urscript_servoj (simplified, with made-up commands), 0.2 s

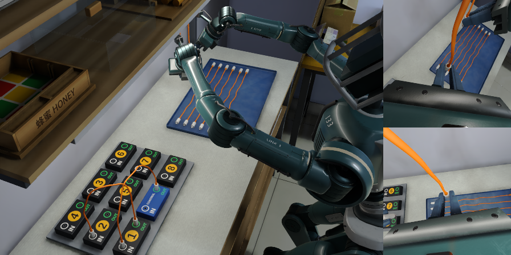R joints 103 24 -83 57 -100 69 20, 711 -160 1089, 62 15 -77, 25 -97 1, 13. L joints 107 13 -91 53 -68 63 -16, 652 -9 1089, 36 -53 -77, -82 -57 0, 13. Torso joints 321. Base. Camera 11 1025 1882, 39 -65 -65, -86 -51 0
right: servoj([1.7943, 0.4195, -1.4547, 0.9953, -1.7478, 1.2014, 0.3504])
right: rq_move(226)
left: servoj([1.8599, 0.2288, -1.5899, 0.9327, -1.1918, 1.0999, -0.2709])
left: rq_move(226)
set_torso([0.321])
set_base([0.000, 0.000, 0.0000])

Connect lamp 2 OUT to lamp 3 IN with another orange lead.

right: servoj([1.7930, 0.4227, -1.4536, 0.9965, -1.7468, 1.1994, 0.3485])
right: rq_move(255)
left: servoj([1.8602, 0.2240, -1.5906, 0.9276, -1.1920, 1.1015, -0.2709])
left: rq_move(255)
set_base([-0.003, 0.008, 0.0132])
